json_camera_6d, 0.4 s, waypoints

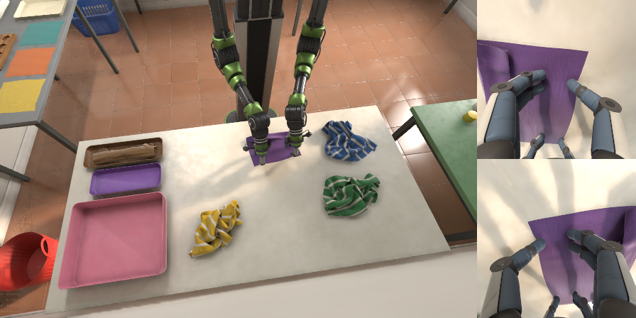R 106 -8 1162, 1 42 91, -21 -89 41, 34, tips 0 -26 144, 12 25 146, -12 25 146. L 272 -49 1179, 1 42 91, 24 88 -41, 32, tips 0 25 144, 12 -24 146, -12 -24 146. Base. Camera 1057, -1 -44 -90
{"right": {"position": [0.106, -0.008, 1.162], "rotation": [-0.978, 0.192, -0.081, -0.208, -0.888, 0.410], "gripper": 0.034, "thumb": [0.000, -0.026, 0.144], "index": [0.012, 0.025, 0.146], "middle": [-0.012, 0.025, 0.146]}, "left": {"position": [0.272, -0.049, 1.179], "rotation": [0.970, -0.225, 0.090, 0.242, 0.879, -0.412], "gripper": 0.032, "thumb": [0.000, 0.025, 0.144], "index": [0.012, -0.024, 0.146], "middle": [-0.012, -0.024, 0.146]}, "base": [0.000, 0.000, 0.000]}

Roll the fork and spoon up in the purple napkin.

{"right": {"position": [0.105, -0.009, 1.166], "rotation": [-0.978, 0.191, -0.082, -0.208, -0.892, 0.402], "gripper": 0.020, "thumb": [0.000, -0.016, 0.142], "index": [0.012, 0.016, 0.144], "middle": [-0.012, 0.016, 0.144]}, "left": {"position": [0.272, -0.049, 1.183], "rotation": [0.970, -0.224, 0.092, 0.242, 0.887, -0.394], "gripper": 0.034, "thumb": [0.000, 0.027, 0.147], "index": [0.012, -0.025, 0.146], "middle": [-0.012, -0.023, 0.147]}, "base": [0.000, 0.000, 0.000]}
